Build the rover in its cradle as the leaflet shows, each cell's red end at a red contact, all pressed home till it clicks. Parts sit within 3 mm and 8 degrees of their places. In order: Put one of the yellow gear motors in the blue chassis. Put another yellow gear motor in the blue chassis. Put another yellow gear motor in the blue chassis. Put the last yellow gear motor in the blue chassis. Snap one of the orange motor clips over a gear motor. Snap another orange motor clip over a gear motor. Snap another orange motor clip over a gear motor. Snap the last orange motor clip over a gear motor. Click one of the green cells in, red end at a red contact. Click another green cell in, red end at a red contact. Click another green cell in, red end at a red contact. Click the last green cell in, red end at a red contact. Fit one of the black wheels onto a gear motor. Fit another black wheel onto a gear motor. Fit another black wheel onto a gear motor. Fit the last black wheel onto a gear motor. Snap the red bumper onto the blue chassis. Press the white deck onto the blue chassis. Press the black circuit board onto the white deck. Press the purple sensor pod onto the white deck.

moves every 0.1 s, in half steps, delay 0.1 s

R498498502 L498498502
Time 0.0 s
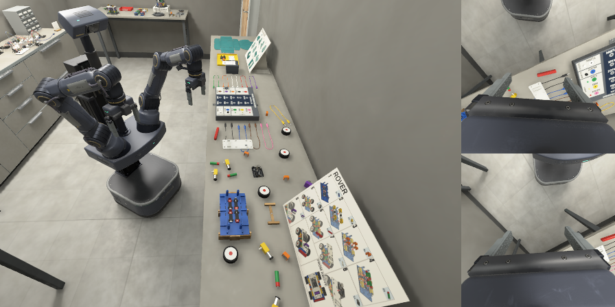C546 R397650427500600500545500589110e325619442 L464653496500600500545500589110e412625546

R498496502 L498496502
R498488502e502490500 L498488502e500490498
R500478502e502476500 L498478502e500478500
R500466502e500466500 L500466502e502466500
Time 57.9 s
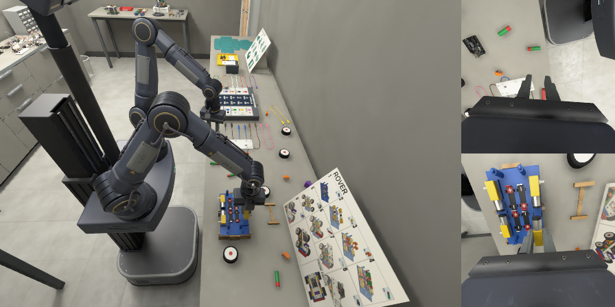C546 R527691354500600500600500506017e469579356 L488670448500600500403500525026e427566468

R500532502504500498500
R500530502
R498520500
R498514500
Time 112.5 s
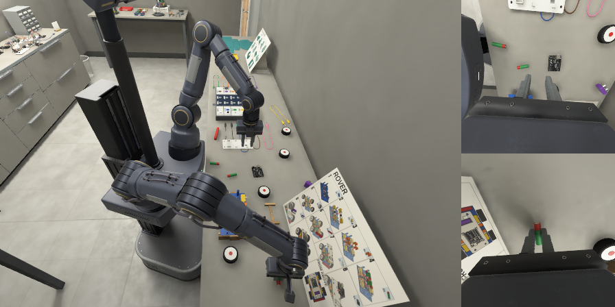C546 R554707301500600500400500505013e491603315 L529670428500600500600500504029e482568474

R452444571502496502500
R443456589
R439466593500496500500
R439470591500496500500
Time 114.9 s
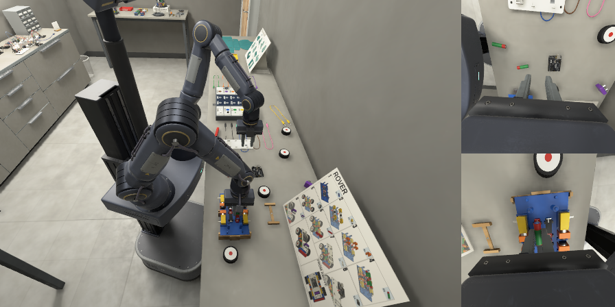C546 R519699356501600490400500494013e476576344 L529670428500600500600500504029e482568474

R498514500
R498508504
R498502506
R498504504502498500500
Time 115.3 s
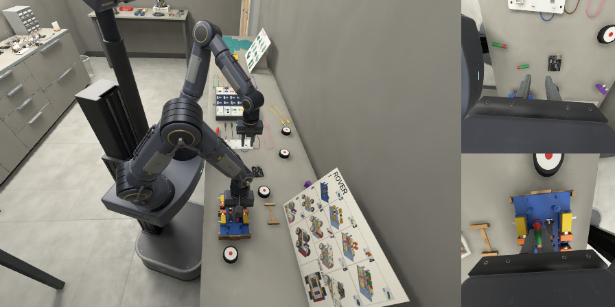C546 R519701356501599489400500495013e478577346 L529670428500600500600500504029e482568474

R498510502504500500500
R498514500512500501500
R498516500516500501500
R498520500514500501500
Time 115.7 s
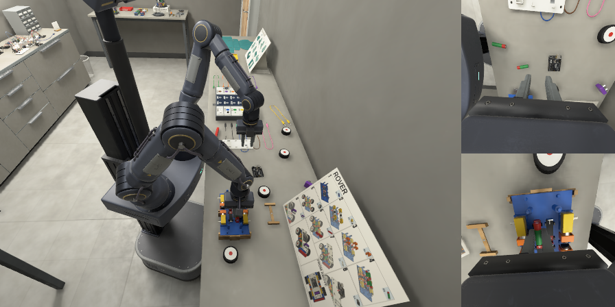C546 R519703356501600494400500494013e479578344 L529670428500600500600500504029e482568474

R498522500508500500500
R498518500
R498518500502500500500
hold
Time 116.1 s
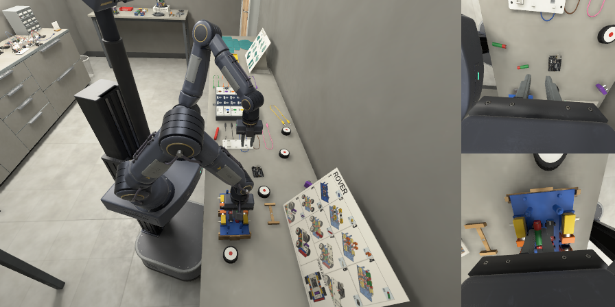C546 R519704356500600499400500495013e480580339 L529670428500600500600500504029e482568474

hold
R498508500
R496502500500500500510
R496500500500500500504
R498498500
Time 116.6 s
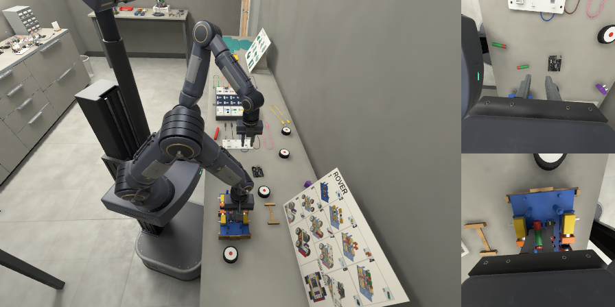C546 R519704356500600499400500494013e479580339 L529670428500600500600500504029e482569474

R498486500
R498472500
R496448500
R496430494500504500500
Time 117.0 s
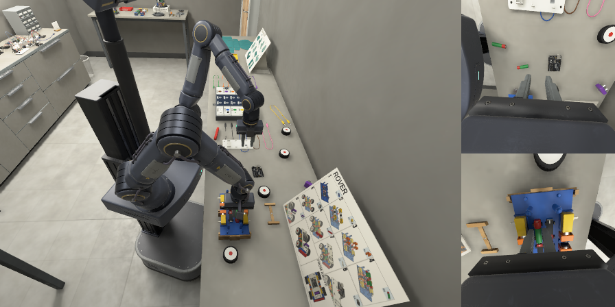C546 R519702356500600499400500494017e477578338 L529670428500600500600500504029e482568474

R492424471498518500500
R487434443496536500503
R481460417494546498500
R477486401494548498500
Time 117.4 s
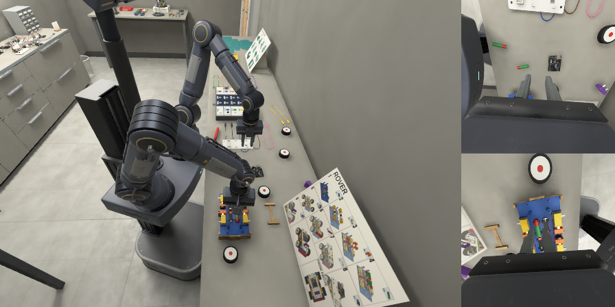C546 R517687350500600498400500508017e465572335 L529670428500600500600500504029e482568474

R476500393494550498500
R476502391494550498504
R476502393492550496500
R476500393492550496500
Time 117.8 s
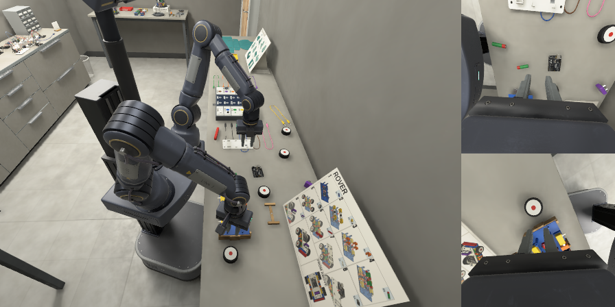C546 R513685331501600494408503539022e458570330 L529670428500600500600500504029e482568474

R476500394492548496500e493502490
R476502393492548494500e497504490
R478502397492548494500
R476500393492550494500
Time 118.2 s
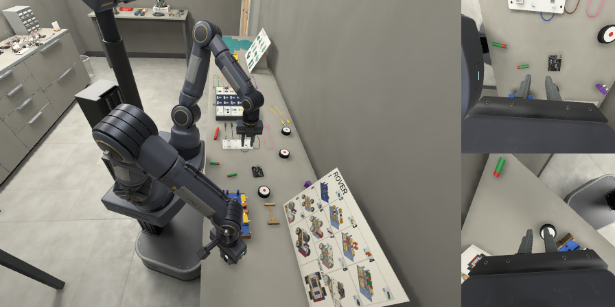C546 R509686308501599489428508569022e455571327 L529670428500600500600500504029e482569474

R476500394494550492500
R476502393494550492500
R476506396492548492500
R477514403492546492500
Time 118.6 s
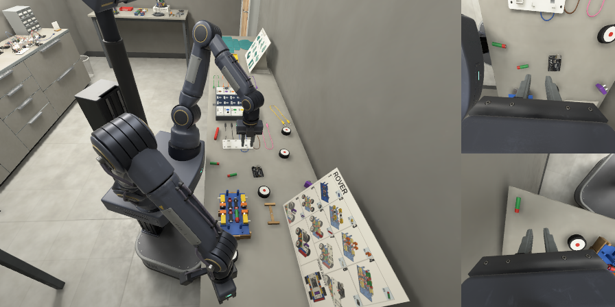C546 R504686285501599485459515590022e456573322 L529670428500600500600500504029e482569474

R482538427494538492500
R490560455496528494500
R495556482496516496500
R498534496498506498500
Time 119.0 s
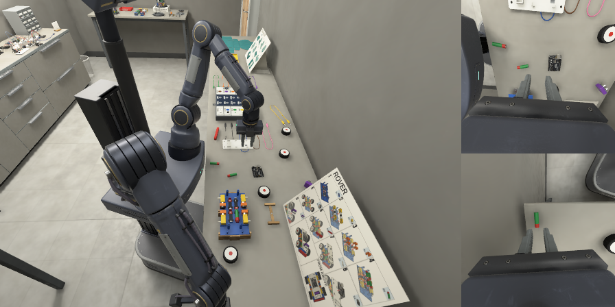C546 R500694265501598480491520598022e463579316 L529670428500600500600500504029e482569474

R498516502
hold
hold
hold
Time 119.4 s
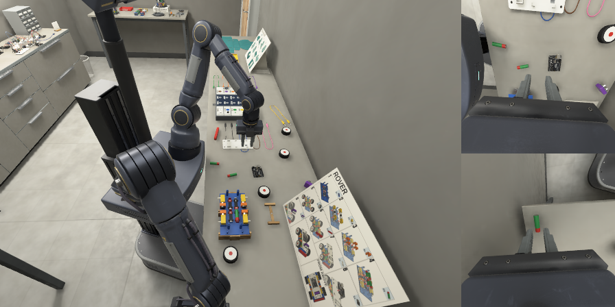C546 R500699265502598479494521598022e466581314 L529670428500600500600500504029e482569474

hold
R500510498500498500500
R500526492
R503548486500498500500
R503560484
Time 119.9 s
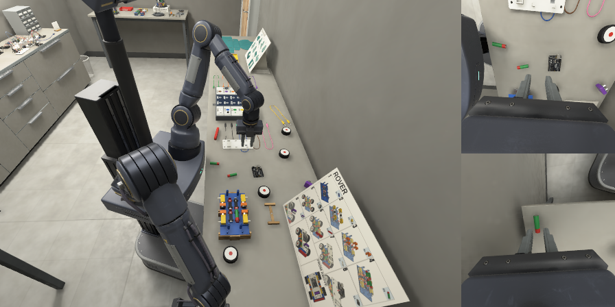C546 R500702264502598479493521598022e467583313 L529670428500600500600500504029e482569474

R501554488
R500536492
R498516498
hold
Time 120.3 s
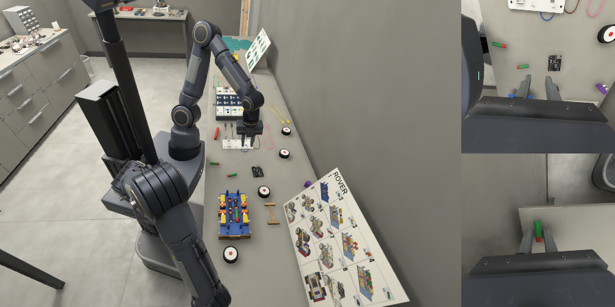C546 R501713261502598480493521598022e473590308 L529670428500600500600500504029e482569474

hold
R500498502500498500478
hold
hold
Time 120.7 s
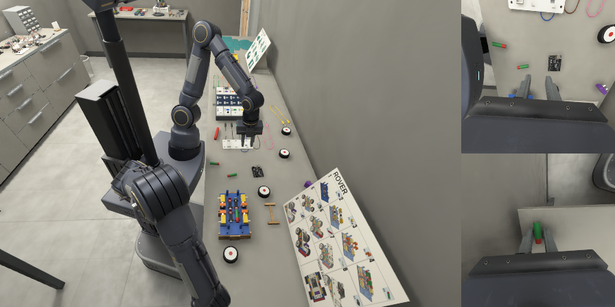C546 R501714261502598480492521598022e473591307 L529670428500600500600500504029e482569474

R498498500
hold
hold
hold
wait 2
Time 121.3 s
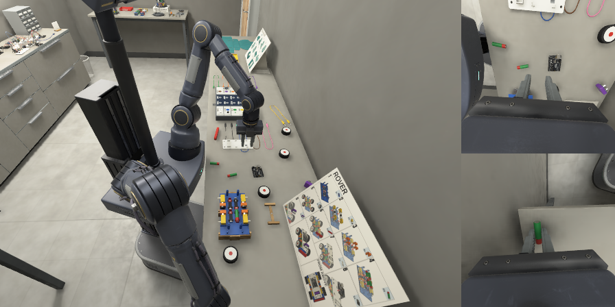C546 R501714261502598480492520598013e473591307 L529670428500600500600500504029e482569474

hold
R498486502
R498470502
R500446506500496502500
R501428516500488502500
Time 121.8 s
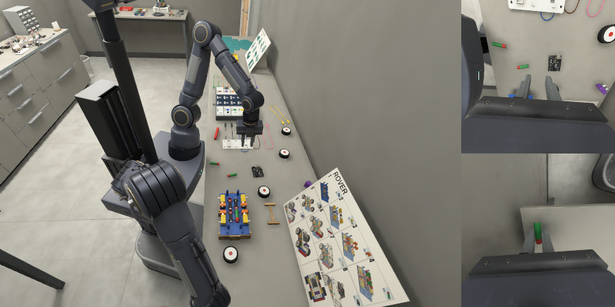C546 R501709261502598480492521598013e471589308 L529670428500600500600500504029e482569474

R503430546504472506500
R506444576506460508500
R511464597506456508500
R512476603506454508500e484470539
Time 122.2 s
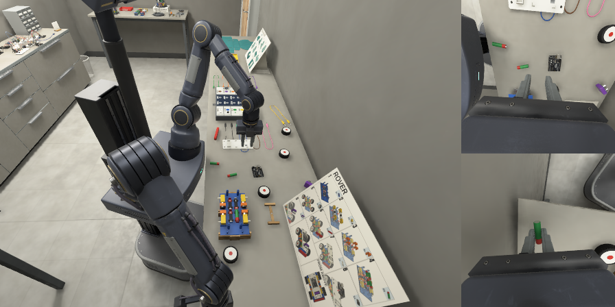C546 R502697270502598482473518595013e463580315 L529670428500600500600500504029e482569474

R512480607506454508500
R512480607506454508500
R510480605506454506500
R512480607508454506500
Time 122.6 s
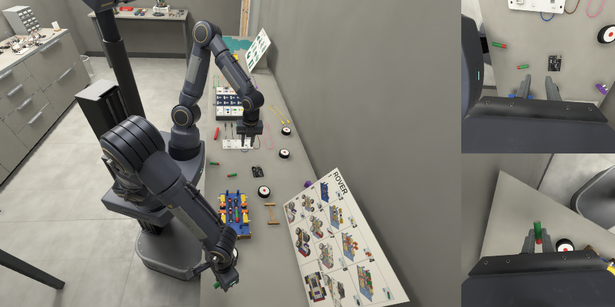C546 R505692295501599486439512578013e459574323 L529670428500600500600500504029e482568474

R510480605508454506500
R510480605506454504500
R512480605506454504500
R512480607508454504500
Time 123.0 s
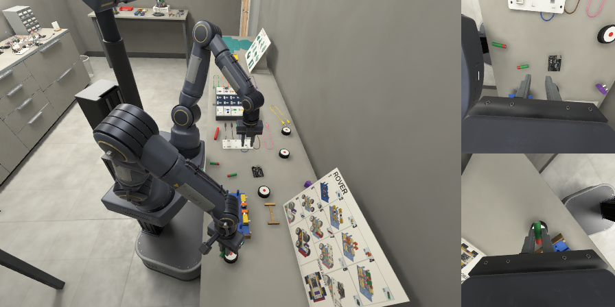C546 R507688318501600491415506553013e456571327 L529670428500600500600500504029e482568474

R510480605508454504500
R510482605506454502500
R512484605506454502500
R512490603508456502500
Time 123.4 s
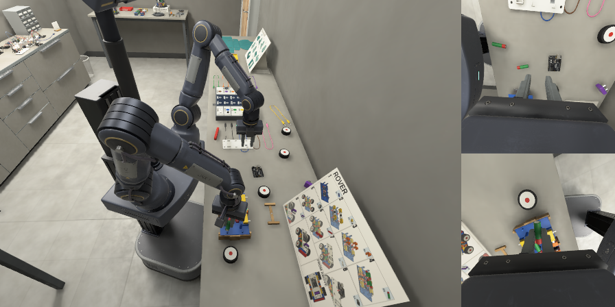C546 R510684340501600496402502521013e456569331 L529670428500600500600500504029e482569474

R508516581506462500500
R505544554506470500500
R500548528504482500500
R500534508
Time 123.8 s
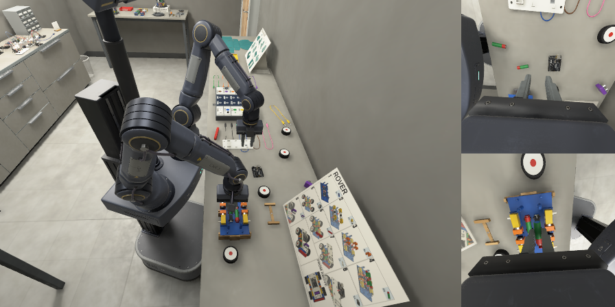C546 R512689356500600500400500495013e463571335 L529670428500600500600500504029e482569474

R498516500
hold
hold
hold
R498502500504500500500
